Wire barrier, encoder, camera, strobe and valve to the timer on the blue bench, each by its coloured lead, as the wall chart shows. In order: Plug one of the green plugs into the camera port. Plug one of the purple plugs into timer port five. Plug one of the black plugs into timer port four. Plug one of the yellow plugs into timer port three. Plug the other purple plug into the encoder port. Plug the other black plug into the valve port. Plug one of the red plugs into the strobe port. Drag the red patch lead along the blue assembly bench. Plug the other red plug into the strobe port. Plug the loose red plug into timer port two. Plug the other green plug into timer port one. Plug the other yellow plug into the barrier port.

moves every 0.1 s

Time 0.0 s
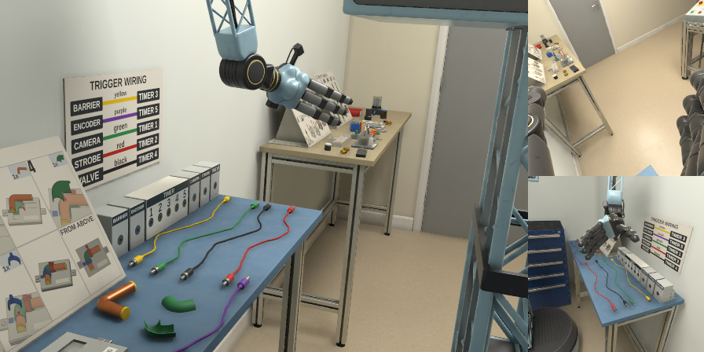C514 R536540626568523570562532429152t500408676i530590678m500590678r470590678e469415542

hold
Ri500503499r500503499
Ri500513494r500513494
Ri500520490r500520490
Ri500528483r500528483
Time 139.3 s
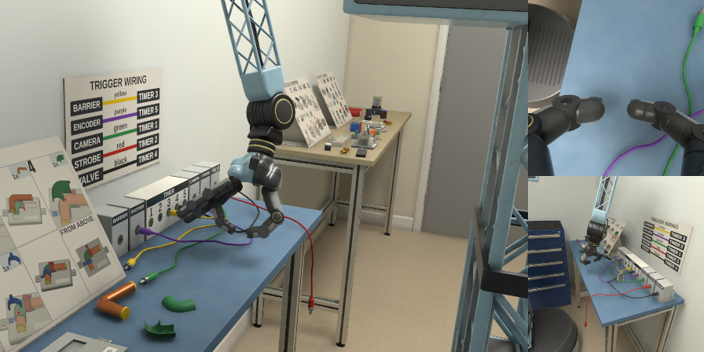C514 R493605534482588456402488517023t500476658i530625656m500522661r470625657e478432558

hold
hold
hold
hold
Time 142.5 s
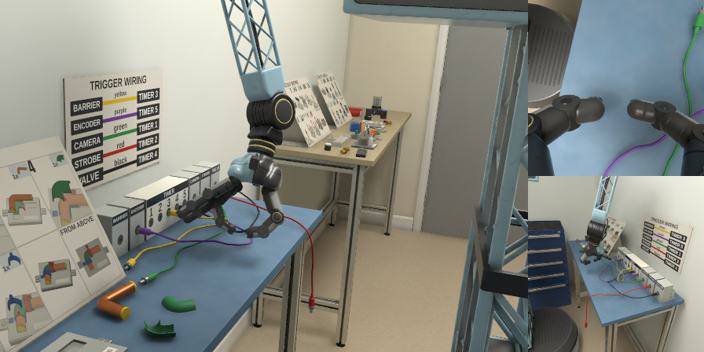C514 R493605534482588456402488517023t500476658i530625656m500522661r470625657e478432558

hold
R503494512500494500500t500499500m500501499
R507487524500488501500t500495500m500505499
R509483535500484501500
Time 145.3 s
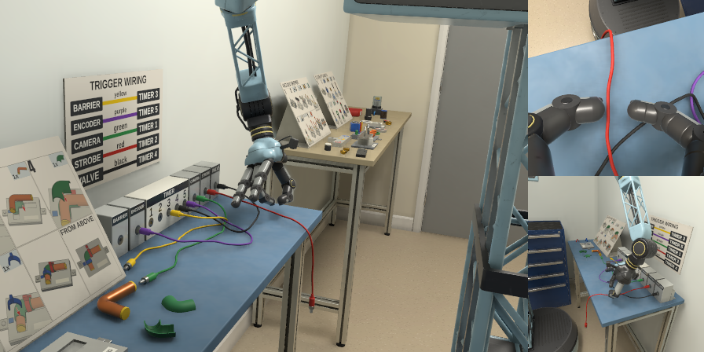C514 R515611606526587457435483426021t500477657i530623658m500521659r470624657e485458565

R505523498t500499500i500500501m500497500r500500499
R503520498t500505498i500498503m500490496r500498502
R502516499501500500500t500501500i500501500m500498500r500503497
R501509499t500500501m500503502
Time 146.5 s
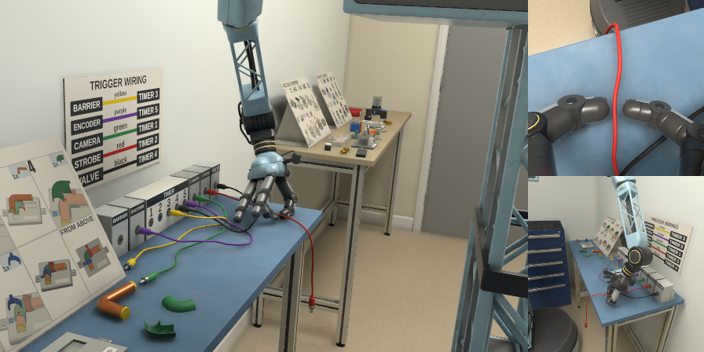C514 R517619604525587458434484426012t500481658i530625657m500517660r470625656e486466565

R503499497t500503500m500495500
R503500497t500503500m500495500
R503500497t500504500m500495500
R504500496t500504500m500495500
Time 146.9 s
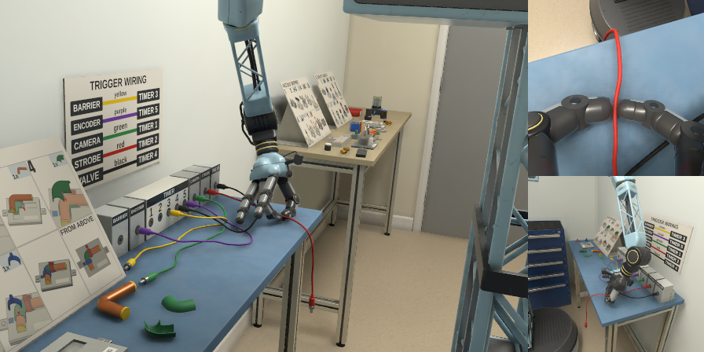C514 R518619603525587458434484426003t500485658i530625657m500511660r470625656e486465565

R503499497t500504500m500495500
R503500497t500505499m500494499
R504500497t500505499m500499499
R505500496t500502498i500499501m500496498r500498502
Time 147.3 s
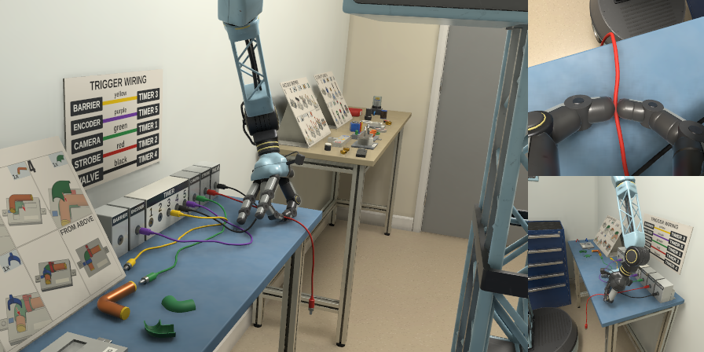C514 R519619602525587459434484426000t500487659i530625657m500511661r470625656e486464565

R505500496t500502498i500496503m500495497r500493506
R505500495i500495504r500493506
R506498495i500495504r500493506
R507494495i500493506r500494505e500490501
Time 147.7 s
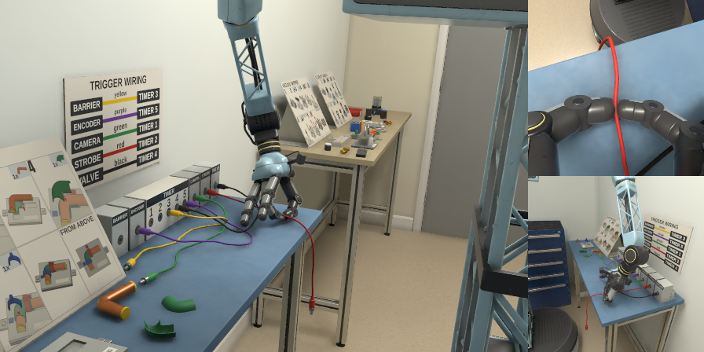C514 R520618601525587459435484426000t500487658i530619662m500510660r470618663e485464565

R507488495i500492506e499485501
R506483495i500496503r500498501e498483501
R506484496i500500499e498484500
R505491497i500499500r500499500e500491501
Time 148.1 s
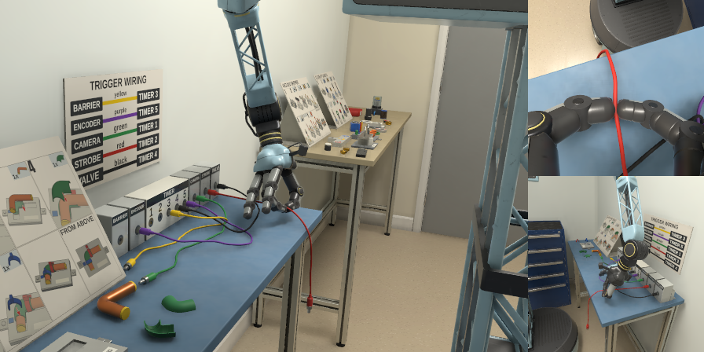C514 R520612601525588459435484426000t500487658i530614666m500510660r470614665e484457565

Ri500497502r500496502
hold
hold
hold
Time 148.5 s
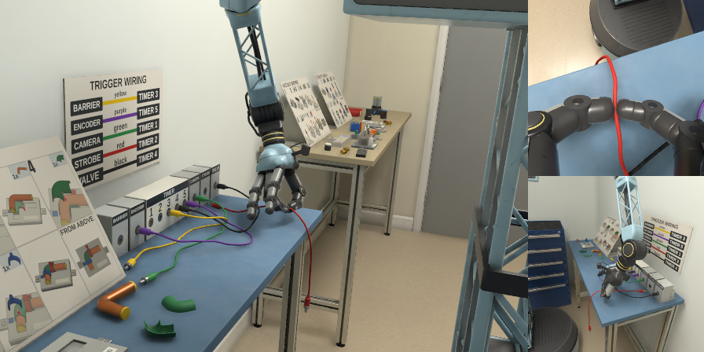C514 R522613600525587458434484426000t500486658i530611668m500510660r470610668e485457565

hold
hold
R499499501
hold
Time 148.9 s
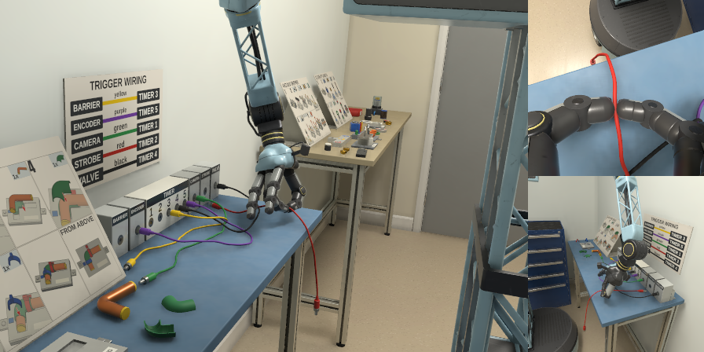C514 R521612600525587458434484426000t500486658i530611668m500510660r470610668e485457565

hold
hold
hold
hold
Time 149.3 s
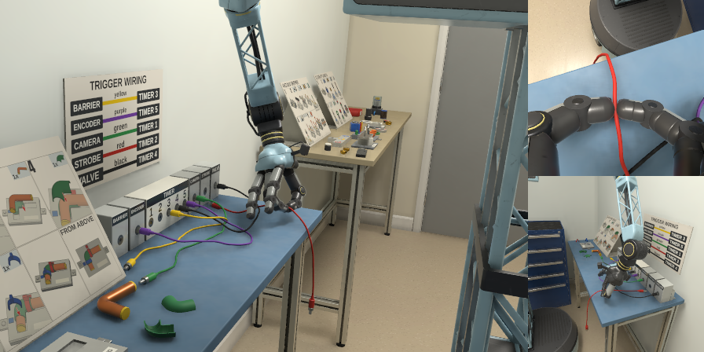C514 R521612600525587458434484426000t500486658i530611668m500510660r470610668e485457565

hold
hold
hold
hold
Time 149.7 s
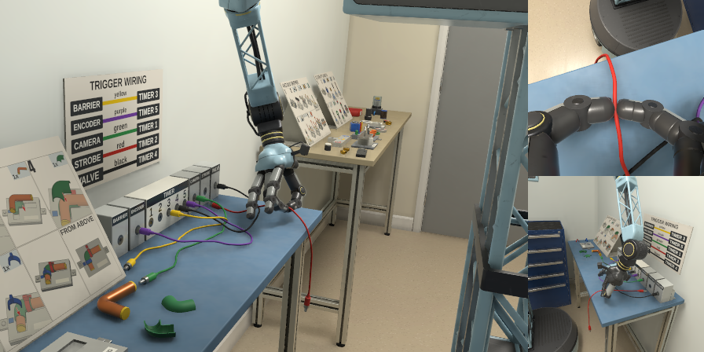C514 R521612600525587458434484426000t500486658i530611668m500510660r470610668e485457565

hold
hold
hold
hold
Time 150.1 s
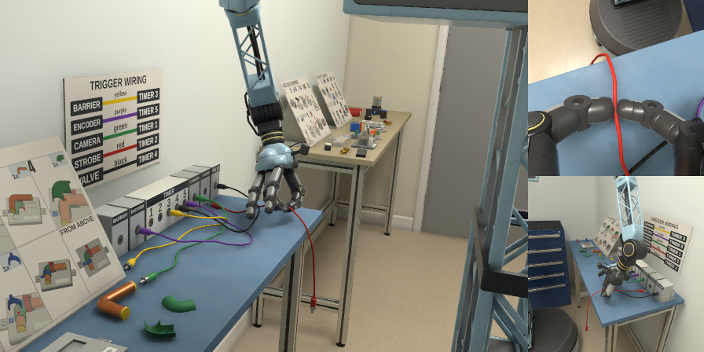C514 R521612600525587458434484426000t500486658i530611668m500510660r470610668e485457565

hold
hold
hold
hold
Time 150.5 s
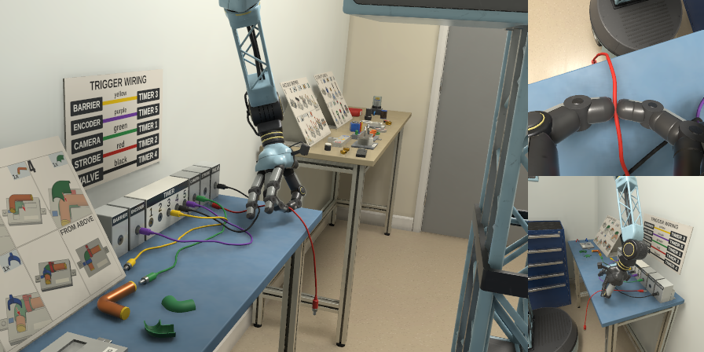C514 R521612600525587458434484426000t500486658i530611668m500510660r470610668e485457565

hold
hold
hold
hold
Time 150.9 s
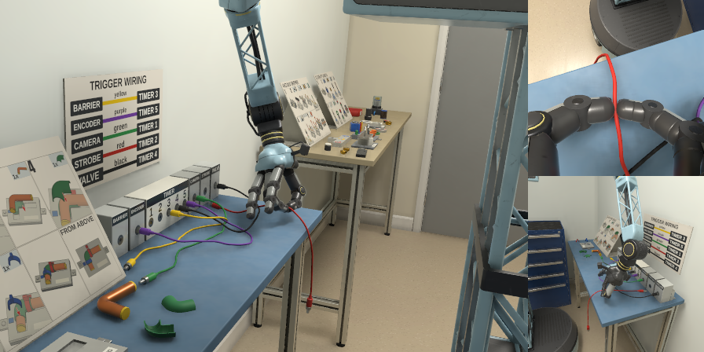C514 R521612600525587458434484426000t500486658i530611668m500510660r470610668e485457565

hold
hold
hold
hold
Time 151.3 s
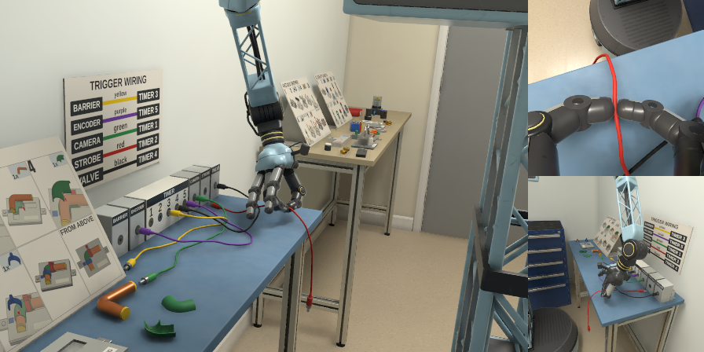C514 R521612600525587458434484426000t500486658i530611668m500510660r470610668e485457565

hold
hold
hold
hold
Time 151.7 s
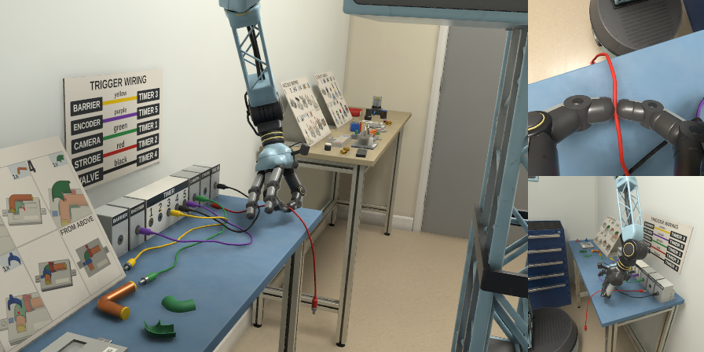C514 R521612600525587458434484426000t500486658i530611668m500510660r470610668e485457565

hold
hold
hold
hold
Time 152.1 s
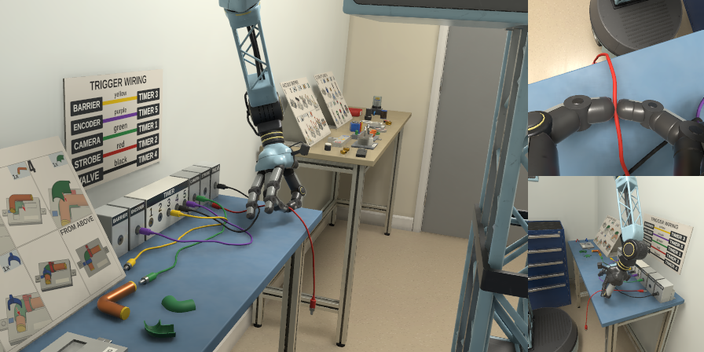C514 R521612600525587458434484426000t500486658i530611668m500510660r470610668e485457565

hold
hold
hold
hold
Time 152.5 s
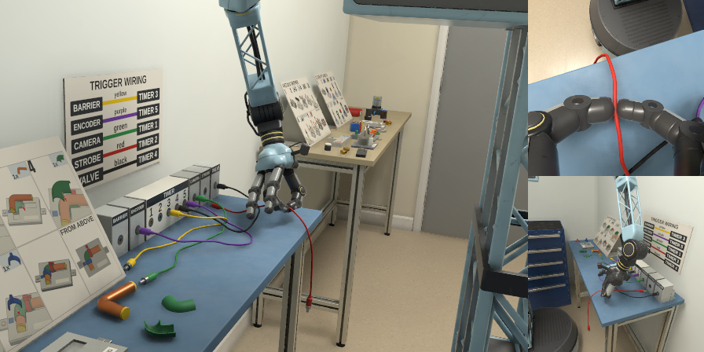C514 R521612600525587458434484426000t500486658i530611668m500510660r470610668e485457565

hold
hold
hold
hold
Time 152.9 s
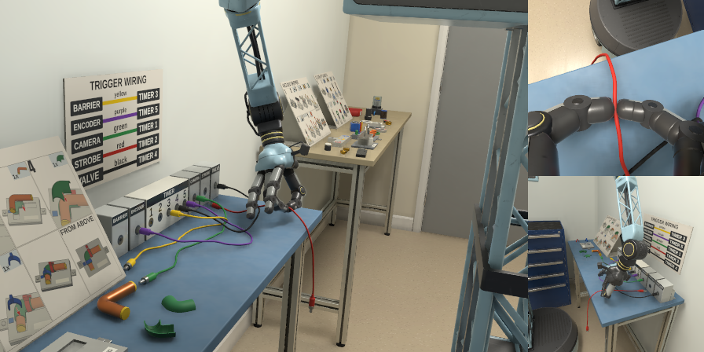C514 R521612600525587458434484426000t500486658i530611668m500510660r470610668e485457565

hold
hold
hold
R501494499503500497500
